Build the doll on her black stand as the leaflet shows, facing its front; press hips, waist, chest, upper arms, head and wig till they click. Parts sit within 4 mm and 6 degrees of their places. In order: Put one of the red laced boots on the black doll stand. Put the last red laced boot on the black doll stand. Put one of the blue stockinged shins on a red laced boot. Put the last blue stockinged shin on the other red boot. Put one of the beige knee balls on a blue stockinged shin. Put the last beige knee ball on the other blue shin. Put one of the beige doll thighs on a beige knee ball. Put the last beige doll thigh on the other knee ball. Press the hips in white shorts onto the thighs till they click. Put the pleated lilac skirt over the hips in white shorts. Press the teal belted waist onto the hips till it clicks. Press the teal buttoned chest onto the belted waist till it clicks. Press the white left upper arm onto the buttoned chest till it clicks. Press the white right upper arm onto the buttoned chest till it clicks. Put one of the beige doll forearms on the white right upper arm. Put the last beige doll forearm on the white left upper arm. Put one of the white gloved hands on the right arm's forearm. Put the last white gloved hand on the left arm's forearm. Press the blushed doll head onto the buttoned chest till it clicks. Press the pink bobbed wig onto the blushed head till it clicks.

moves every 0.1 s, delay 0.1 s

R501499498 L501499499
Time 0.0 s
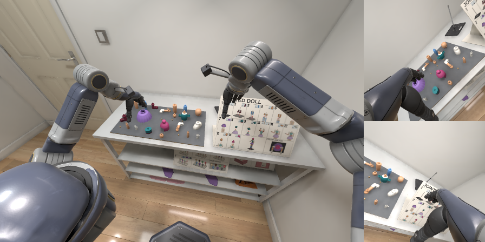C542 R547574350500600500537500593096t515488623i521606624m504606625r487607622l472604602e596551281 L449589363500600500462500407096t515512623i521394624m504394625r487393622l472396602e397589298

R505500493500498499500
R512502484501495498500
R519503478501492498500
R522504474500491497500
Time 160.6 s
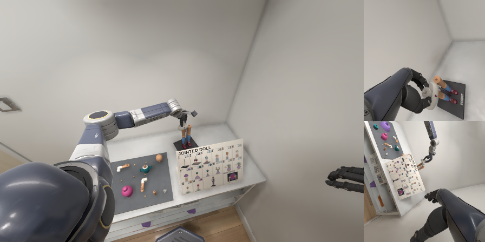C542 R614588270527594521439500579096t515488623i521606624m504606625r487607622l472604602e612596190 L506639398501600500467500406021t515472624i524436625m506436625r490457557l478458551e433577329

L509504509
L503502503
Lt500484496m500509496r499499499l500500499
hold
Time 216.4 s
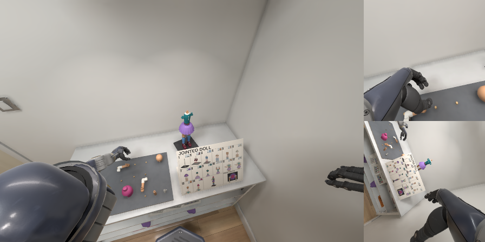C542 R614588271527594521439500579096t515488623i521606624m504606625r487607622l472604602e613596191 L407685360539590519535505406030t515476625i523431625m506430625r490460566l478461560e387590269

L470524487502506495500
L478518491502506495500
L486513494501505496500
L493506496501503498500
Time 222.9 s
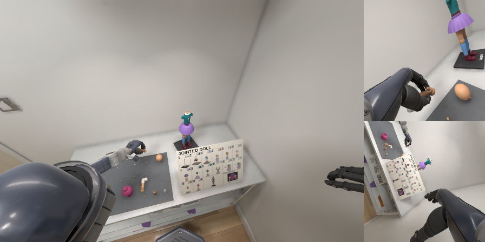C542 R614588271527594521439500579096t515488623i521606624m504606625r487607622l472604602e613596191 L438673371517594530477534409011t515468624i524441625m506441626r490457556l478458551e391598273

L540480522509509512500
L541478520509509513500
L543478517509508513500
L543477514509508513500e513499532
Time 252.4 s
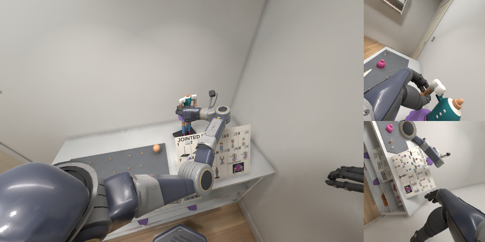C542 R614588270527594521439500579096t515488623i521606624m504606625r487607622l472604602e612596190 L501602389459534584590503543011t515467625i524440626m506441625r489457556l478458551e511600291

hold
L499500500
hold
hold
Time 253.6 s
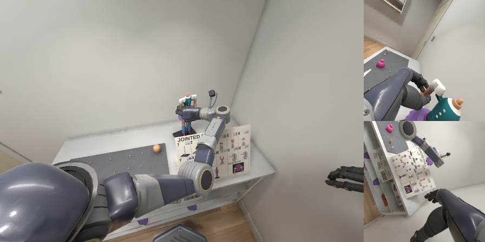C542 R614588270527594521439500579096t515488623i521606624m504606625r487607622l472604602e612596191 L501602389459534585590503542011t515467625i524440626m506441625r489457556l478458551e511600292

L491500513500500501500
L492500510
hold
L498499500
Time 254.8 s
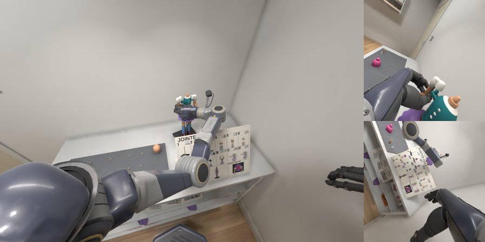C542 R614588270527594521439499579096t515488623i521606624m504606625r487607622l472604602e612596191 L498605395459532585590504543010t519466625i524438626m506443623r489457556l478458551e508599296

hold
Lt493487496
Li499510497
L498499499
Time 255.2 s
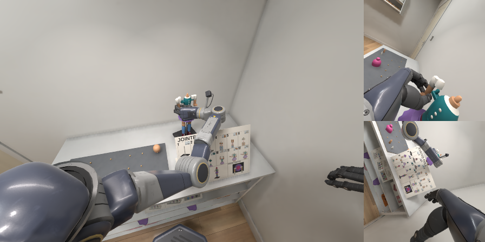C542 R614588270527594521439500579096t515488623i521606624m504606625r487607622l472604602e612596191 L498605395459532585590504542010t519466625i524438626m506443624r489457556l478458551e508599296

L498495499
L499495500
hold
hold
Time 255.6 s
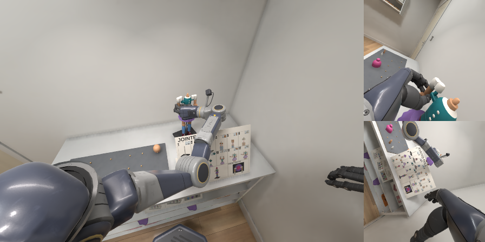C542 R614588270527594521439500579096t515488623i521606624m504606625r487607622l472604602e612596191 L498604395459533585590504543010t516466625i525439626m506442624r489457556l478458551e509599296

hold
hold
L498500499
hold
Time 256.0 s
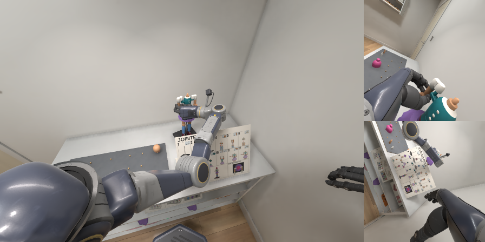C542 R614588270527594521439500579096t515488623i521606624m504606625r487607622l472604602e612596191 L498603394459533585590504543011t515466625i525439626m506442624r489457556l478458551e509599296

hold
L499500501496500502500
L499500502493501504500
L499502501495501503500
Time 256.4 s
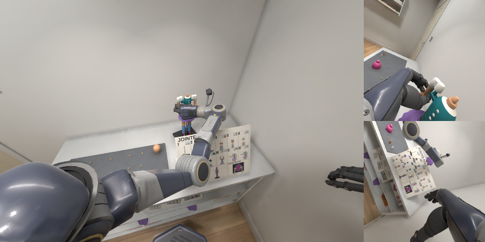C542 R614588270527594521439500579096t515488623i521606624m504606625r487607622l472604602e612596191 L498603395458536583590509542010t516466625i525439626m506442624r489457556l478458551e509598297

L499506500
hold
hold
hold
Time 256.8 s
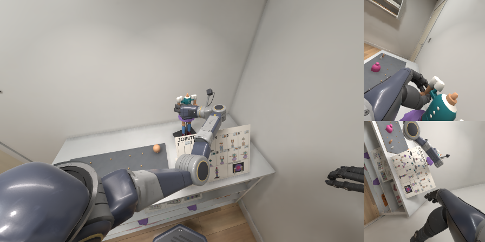C542 R614588270527594521439499579096t515488623i521606624m504606625r487607622l472604602e612596191 L499604395458536583591510541010t517466625i525438626m506442624r489457556l478458551e509598297

L498499500
L499495499
L499495499
hold
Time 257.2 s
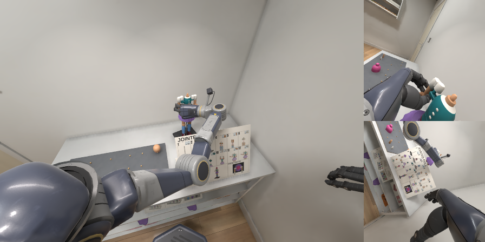C542 R614588270527594521439500579096t515488623i521606624m504606625r487607622l472604602e612595191 L499603395458537583591511541010t514466625i525439626m506441624r489457556l478458551e509598297

Lt498491497i499506498m500504499
hold
hold
hold
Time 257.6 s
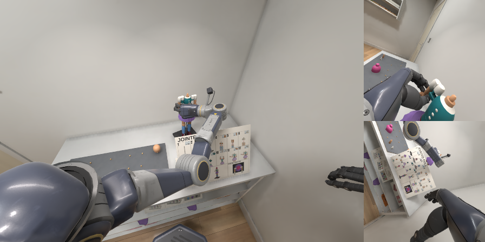C542 R614588270527594521439500579096t515488623i521606624m504606625r487607622l472604602e612596190 L499603395458537583590511541011t514466625i525440626m506441625r489457556l478458551e509598297

L499499499501498496500
L499499498502496493500
L499504498501497495500
L499508498
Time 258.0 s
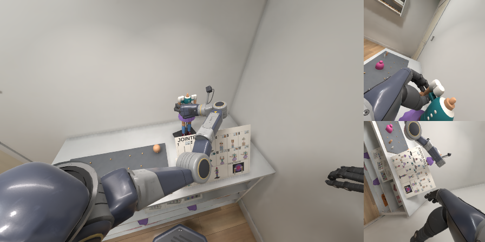C542 R614588270527594521439500579096t515488623i521606624m504606625r487607622l472604602e612596190 L499603394457539582589504545011t514466624i525440626m506441625r489457556l478458551e510596298

L498506499
Lt500489497i498507498m500506498
L499500499t500490497i498506498m500505498
hold
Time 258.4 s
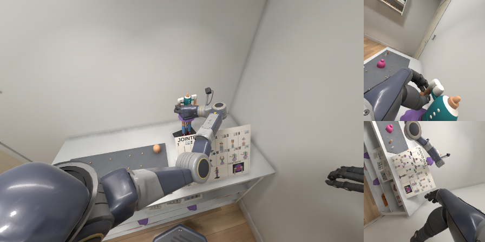C542 R614588270527594521439500579096t515488623i521606624m504606625r487607622l472604602e612596190 L499605394457539582589504545011t514466624i524440626m507441625r489457556l478458551e509596298

L499500499
L499502499t501490498
L498505499
L498504500
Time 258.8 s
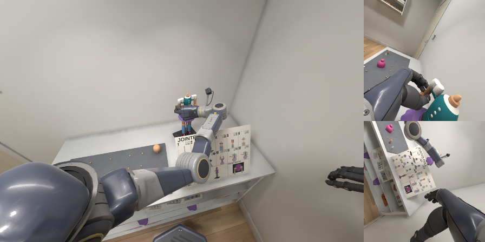C542 R614588270527594521439500579096t515488623i521606624m504606625r487607622l472604602e612596191 L499606394457539582589504545011t515466625i524439626m507441625r489457556l478458551e509597298

hold
Lt499488496i499508498m499505498
Lt499486495i499509497
L498503499t499483494i498510497m499507497
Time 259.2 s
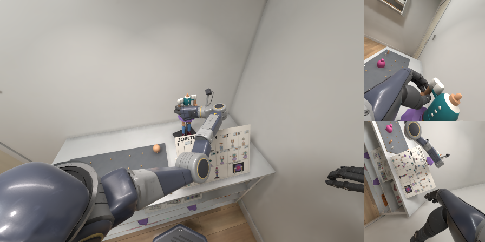C542 R614588270527594521439500579096t515488623i521606624m504606625r487607622l472604602e612596191 L499606394457539582589504545010t516466625i524439626m506442625r489457556l478458551e509596298

L498506499t500475490i497514495m499511495e502497501
L498510499t501474489i497515494m499511494
L498514499t501473489m499512494
L498516500
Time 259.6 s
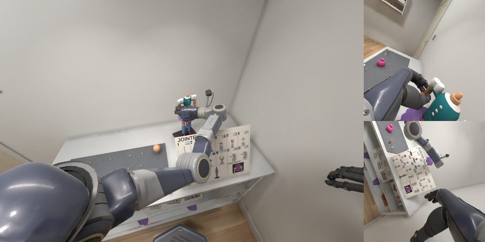C542 R614588271527594521439499579096t515488623i521606624m504606625r487607622l472604602e612596191 L499607395457537582589504545010t516465625i524440626m506441625r489457556l478458551e509596299

L498516500t502472488i497514495
L498513501
L498503501
L497494501
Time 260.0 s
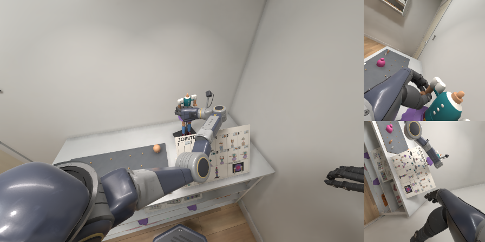C542 R614589271527594521439499579096t515488623i521606624m504606625r487607622l472604602e612596192 L499607395457538582589504545010t519465624i524439626m505441625r489457556l478458551e509596299

L497493501
L498494500
hold
hold
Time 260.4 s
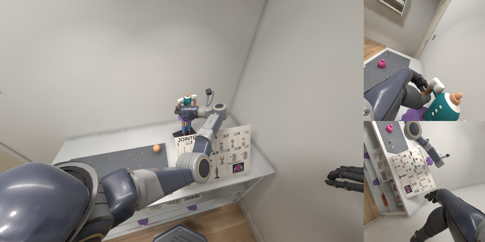C542 R614588270527594521439500579096t515488623i521606624m504606625r487607622l472604602e612596190 L499606394457540581589504545010t516465624i523439626m505440625r489457556l478458551e510596297

L498496500t503479492i499511496m500510495
Lt501493498i500504499m500504499
Lt500501500i500499500m500499500
Lt500502500i500498500m500498500
Lt500503500i499497500m500497500
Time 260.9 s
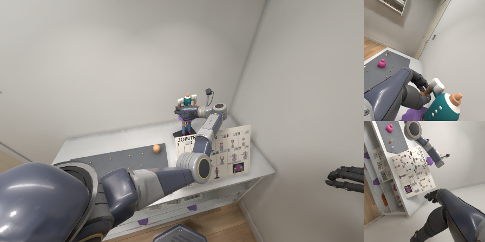C542 R614588270527594521439500579096t515488623i521606624m504606625r487607622l472604602e612596190 L499606394457539581589504545013t515467625i523438626m505439625r489457556l478458551e510596297

Lt501504500i499496500m500496500
Lt500505500i500496500m501495500r500500503l501502503
Li501498500m501496500r500501504l501503504
Lm501499500r500502507l500501504
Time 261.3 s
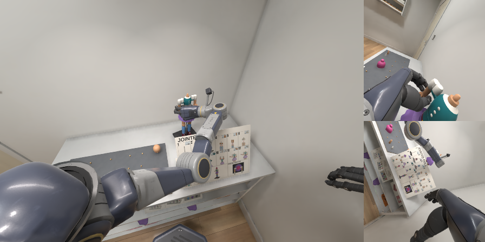C542 R614588270527594521439500579096t515488623i521606624m504606625r487607622l472604602e612596190 L499605394457539582589504545022t516471625i523433626m505434625r490458558l478459552e510596298

Ll501502503
L498499497r500500503l501502503
L498498487r500500502l501501503
L495497475r500500502
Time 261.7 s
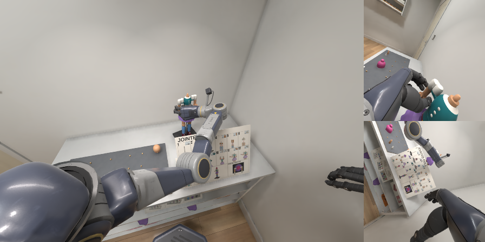C542 R614588270527594521439500579096t515488623i521606624m504606625r487607622l472604602e612596190 L499605393457539582589504545023t515472625i523433626m506434625r490459563l479462557e510598295

L485501466499501499500e501527466
L474505461496502498500t500503500i500498500m501497500r500500502l500500501e496532459
L464509460491505496500l500500501e490533459
L460510463488508494500e486530462
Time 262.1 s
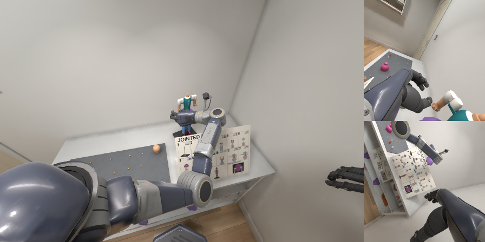C542 R614588270527594521439500579096t515488623i521606624m504606625r487607622l472604602e612596191 L491607378461544581591504542026t516474625i523433626m506433625r490459566l478461559e508611278

L458511465486509494500m500499500e483525467
L457512466486509495500e481521472
L456512468485509495500
L456513469485509496500
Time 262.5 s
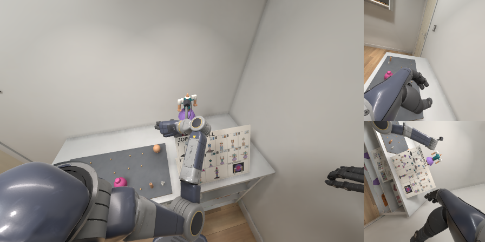C542 R614588270527594521439500579096t515488623i521606624m504606625r487607622l472604602e612596191 L474613363477563574596503527029t516475625i524432626m507431625r490459566l478461559e499622265

L455514470485509497500
L455514471484509497500
L456515471484509497500
L456516471484510498500e479511495
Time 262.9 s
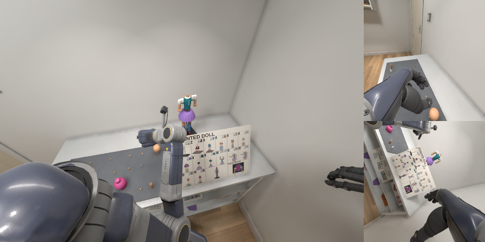C542 R614588270527594521439500579096t515488623i521606624m504606625r487607622l472604602e612596191 L455620350491580560599503512029t516475625i524431626m506431625r490459566l478461559e488629260

L456515472484510499500e479510497
L456515473484510499500
L455516473484510500500
L456517473484509501500
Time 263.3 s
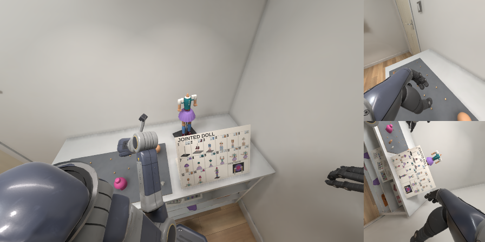C542 R614588270527594521439500579096t515488623i521606624m504606625r487607622l472604602e612596191 L436627337500592540600502495029t516475625i524431626m506431625r490459566l478461559e477633259

L456517474484509501500e476506499
L456517474484510501500e491502503
L456517474484510502500e501500506
L457518475484510503500e492502502
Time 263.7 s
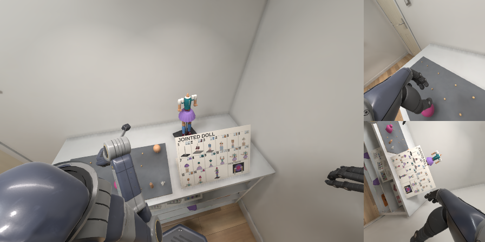C542 R614588271527594521439500579096t515488623i521606624m504606625r487607622l472604602e613596191 L417635325503599516598501480029t516475625i524431626m506431625r490459566l478461559e471635260

L457518475485510504500e480504495
L456518475485510505500
L456519475485510505500
L457519475486510506500
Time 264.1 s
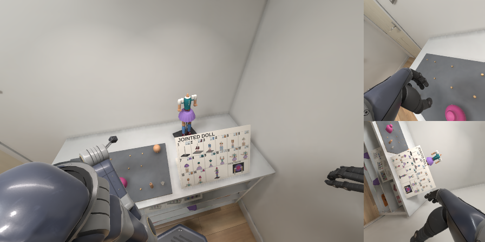C542 R614588270527594521439500579096t515488623i521606624m504606625r487607622l472604602e613596191 L397643314497600493594500465029t516475625i524431626m506431625r490459566l478461559e462636258

L457519476486509506500
L458519477486509507500
L458519476487510507500
L460520477488509507500
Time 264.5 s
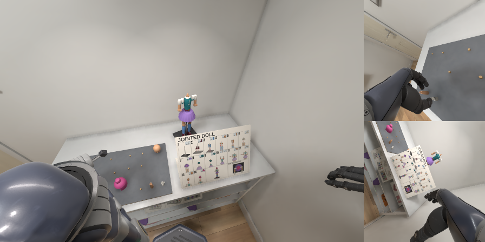C542 R614588271527594521439500579096t515488623i521606624m504606625r487607622l472604602e613596191 L378652303485595473587499451029t516475625i524431626m506431625r490459566l478461559e458636256

L463518479492506505500
L468516481497503503500
L476513486
L483510491e493500497
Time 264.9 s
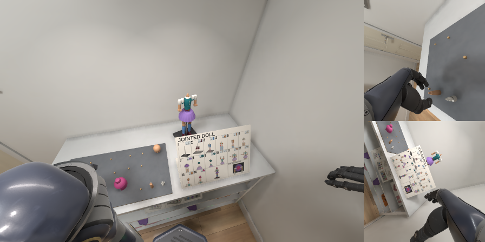C542 R614588271527594521439500579096t515488623i521606624m504606625r487607622l472604602e613596191 L362660294478591465583499445029t516475625i524431626m506431625r490459566l478461559e453636252

L491506495500500500500
hold
hold
hold
